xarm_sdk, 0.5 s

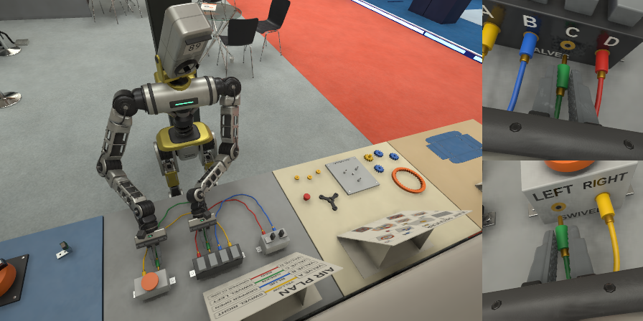R 568 -251 44, 79 -1 -62, -2 -100 0, 14. L 571 -49 44, 79 -1 -62, -2 -100 0, 14. Base. Camera 937 -125 1001, -59 30 -75, 37 92 8
right.set_servo_cartesian([568.5, -251.3, 44.2, 179.9, -51.9, -0.9])
right.set_gripper_position(106)
left.set_servo_cartesian([571.3, -49.1, 43.6, -179.7, -51.8, -1.3])
left.set_gripper_position(106)
base.move(0.0, 0.0, 0.0)

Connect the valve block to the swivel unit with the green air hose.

right.set_servo_cartesian([580.9, -251.2, 43.9, 179.9, -51.9, -0.9])
right.set_gripper_position(0)
left.set_servo_cartesian([584.4, -50.2, 45.0, -179.8, -51.8, -1.2])
left.set_gripper_position(1)
